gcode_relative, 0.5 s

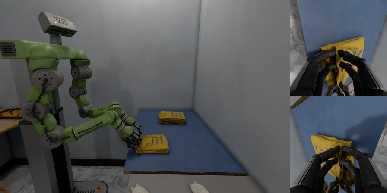R 509 -101 46, 64 7 -76, -76 0 -65, 0, tips 19 -1 145, 18 14 146, -18 7 147, -18 -8 147. L 509 27 45, 64 -7 -77, 77 -1 64, 1, tips 18 5 146, 18 -13 146, -18 -8 146, -18 8 147. Base. Camera 541 -929 563, 1 97 -24, 100 -2 -1

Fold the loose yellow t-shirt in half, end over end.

T1 G91 G1 X0.1 Y-0.1 Z5.2 A0.0 B0.6 C0.0 S106.3
T1 M100 (thumb) 0.0 -97.8 32.5
T1 M100 (index) 0.0 102.0 49.1
T1 M100 (middle) 0.0 110.9 54.2
T1 M100 (ring) 0.0 -111.2 54.2
T2 G91 G1 X0.0 Y-0.4 Z5.7 A-0.5 B0.6 C0.0 S107.3
T2 M100 (thumb) 0.0 98.5 33.6
T2 M100 (index) 0.0 -102.4 49.5
T2 M100 (middle) 0.0 -110.2 52.7
T2 M100 (ring) 0.0 110.5 53.3
